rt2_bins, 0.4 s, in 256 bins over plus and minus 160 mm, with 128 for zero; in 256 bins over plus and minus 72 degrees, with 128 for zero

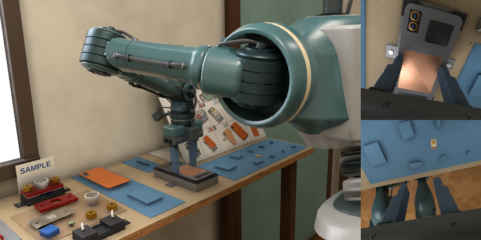R 315 -176 141, 0 0 -100, -1 -100 0, 40. L 398 73 43, 0 0 -100, 0 -100 0, 56. Base. Camera -340 779 415, 71 -67 -23, -69 -72 -4

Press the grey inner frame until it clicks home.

0 128 128 128 128 128 128 162 128 128 118 128 128 128 124 128 128 128
